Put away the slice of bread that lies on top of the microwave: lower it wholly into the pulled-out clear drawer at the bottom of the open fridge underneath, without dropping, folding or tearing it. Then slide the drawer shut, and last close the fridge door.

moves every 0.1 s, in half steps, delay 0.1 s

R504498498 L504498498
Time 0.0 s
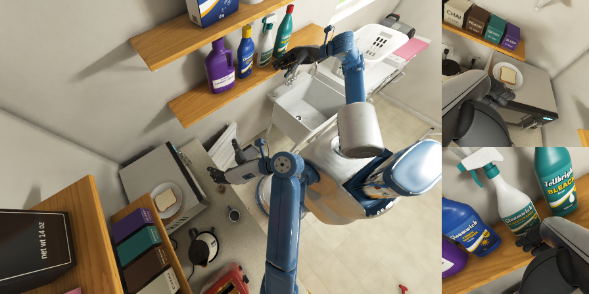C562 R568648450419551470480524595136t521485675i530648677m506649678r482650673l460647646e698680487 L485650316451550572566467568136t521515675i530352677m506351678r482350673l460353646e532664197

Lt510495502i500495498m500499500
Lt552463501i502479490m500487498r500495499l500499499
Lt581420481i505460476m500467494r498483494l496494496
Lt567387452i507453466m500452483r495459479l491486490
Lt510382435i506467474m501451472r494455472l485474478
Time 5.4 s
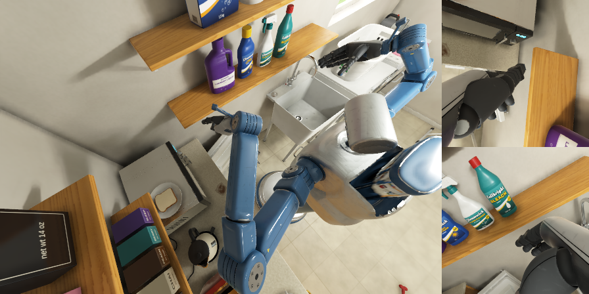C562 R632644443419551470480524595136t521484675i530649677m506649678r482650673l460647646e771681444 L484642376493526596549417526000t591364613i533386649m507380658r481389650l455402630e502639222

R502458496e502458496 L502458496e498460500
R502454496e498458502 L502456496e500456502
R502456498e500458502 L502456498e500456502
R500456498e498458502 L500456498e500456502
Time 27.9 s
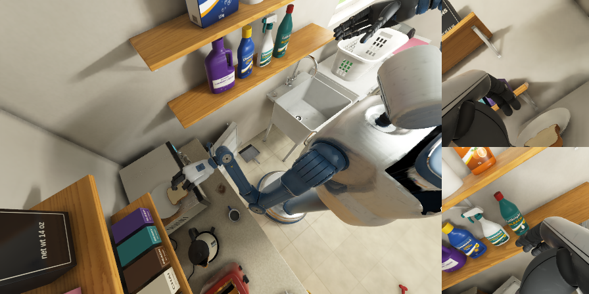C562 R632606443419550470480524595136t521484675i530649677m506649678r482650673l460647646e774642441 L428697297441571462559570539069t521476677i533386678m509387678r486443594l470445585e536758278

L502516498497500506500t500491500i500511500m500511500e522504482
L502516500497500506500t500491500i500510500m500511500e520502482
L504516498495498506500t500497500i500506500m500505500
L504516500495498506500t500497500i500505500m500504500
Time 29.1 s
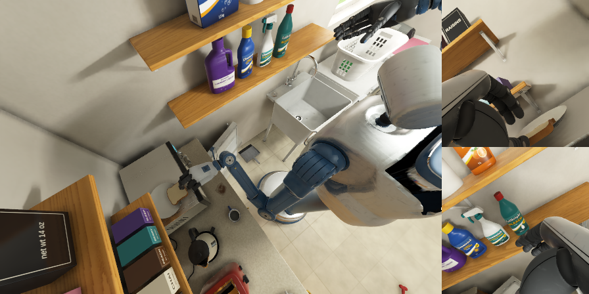C562 R632606443419550470480524595136t521484675i530649677m506649678r482650673l460647646e774642441 L429707298434560455550580534033t521461676i533406678m509406677r486443594l469445584e550760270

L502510498498500504500e507498489
L502510498
L502508496498500504500
L500508498
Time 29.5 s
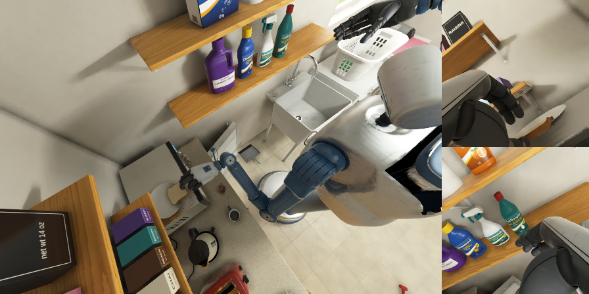C562 R632606443419550470480524595136t521484675i530649677m506649678r482650673l460647646e774642441 L430709298432557454547582532034t521462676i533406678m509406677r486443594l469445584e552760268

L500508498
L502506498498498502500
L502504498
L500504498500500502500
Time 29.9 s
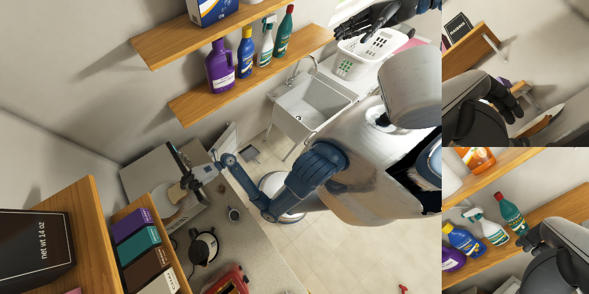C562 R632606443419550470480524595136t521484675i530649677m506649678r482650673l460647646e774642441 L430710298432556453546583531034t521462676i533406678m509406677r486443594l469445584e554760267

L500502498
L500502498500500502500
hold
hold
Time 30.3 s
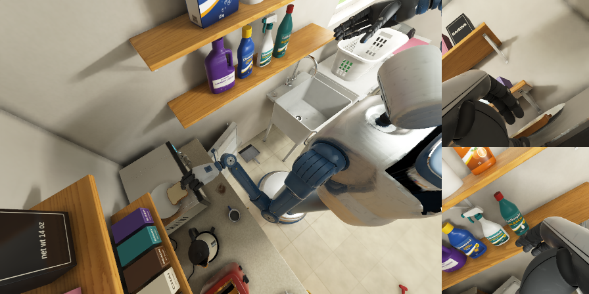C562 R632606443419550470480524595136t521484675i530649677m506649678r482650673l460647646e774642441 L430711298431554453545584531034t521462676i533406678m509406677r486443594l469445584e555760267

L500500496
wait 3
L500502498
L500506498
L500508498
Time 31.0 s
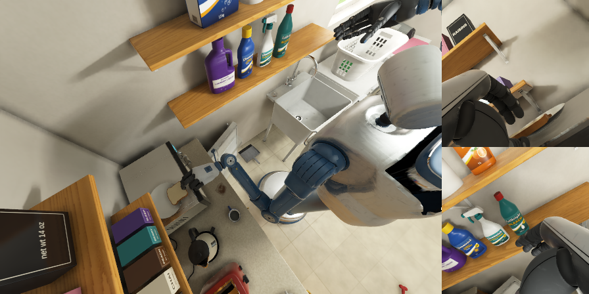C562 R632606443419550470480524595136t521484675i530649677m506649678r482650673l460647646e774642441 L430711298431554452545584531034t521462676i533406678m509406677r486443594l469445584e555760267

L500508496
L500508496
L500510496
L500510498e501498494
